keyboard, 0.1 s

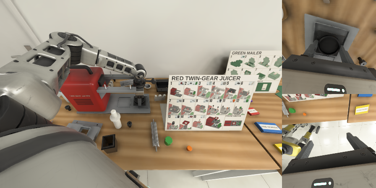R 432 154 55, 0 100 0, 99 0 15, 110. L -9 464 415, 0 100 0, 1 0 -100, 69. Base. Head 31 45. Camera 512, 0 71 71, 100 0 0

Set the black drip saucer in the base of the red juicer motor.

L> a17 x10
